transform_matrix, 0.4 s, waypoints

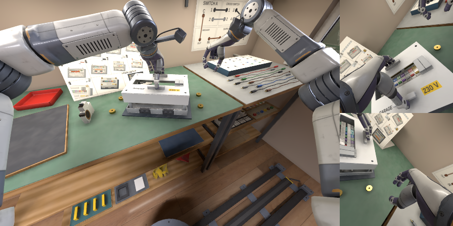R 692 -226 142, 0 0 -100, 73 68 0, 37, tips 15 21 124, 24 73 125, 7 73 125, -10 40 66, -21 39 60. L 599 25 122, 1 -3 -100, -99 12 -2, 96, tips 16 23 117, 21 -114 119, 4 -114 121, -12 -114 117, -28 -107 101. Base. Head -2 41. Camera 135 -3 336, 75 -3 -66, -4 -100 0
right matrix: -0.678 0.735 0.001 0.692 0.735 0.678 -0.002 -0.226 -0.002 0.000 -1.000 0.142; gripper: 0.037; thumb: 0.015 0.021 0.124; index: 0.024 0.073 0.125; middle: 0.007 0.073 0.125; ring: -0.010 0.040 0.066; little: -0.021 0.039 0.060
left matrix: -0.124 -0.992 0.012 0.599 -0.992 0.123 -0.028 0.025 0.027 -0.015 -1.000 0.122; gripper: 0.096; thumb: 0.016 0.023 0.117; index: 0.021 -0.114 0.119; middle: 0.004 -0.114 0.121; ring: -0.012 -0.114 0.117; little: -0.028 -0.107 0.101
base: 0.000 0.000 0.000
head: -0.036 0.720

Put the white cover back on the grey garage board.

right matrix: -0.678 0.735 0.002 0.692 0.735 0.678 -0.002 -0.226 -0.003 0.000 -1.000 0.142; gripper: 0.038; little: -0.021 0.039 0.059
left matrix: -0.124 -0.992 0.013 0.598 -0.992 0.123 -0.028 0.025 0.026 -0.016 -1.000 0.114; thumb: 0.012 0.007 0.121; index: 0.020 -0.096 0.124; middle: 0.004 -0.105 0.122; ring: -0.012 -0.110 0.119; little: -0.028 -0.107 0.100
